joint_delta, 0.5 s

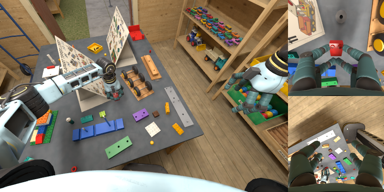R joints 113 82 -97 127 -75 97 50, 362 -289 1132, 0 8 -100, -100 5 0, 76, tips 18 -46 131, 19 46 131, -19 46 131, -19 -46 131. L joints 59 37 -75 78 -109 83 -27, 507 199 871, -8 -3 -100, 40 -92 0, 26, tips 19 21 130, 19 -21 131, -19 -6 127, -19 6 126. Torso joints 779. Base. Head 4 56. Camera 125 4 1467, 55 4 -83, 7 -100 0

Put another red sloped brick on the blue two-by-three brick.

R500500500501500500501501t500500500i500500500m500500500r500500500 L589627569699601658534485t500489497i500518494m500503499r500498499
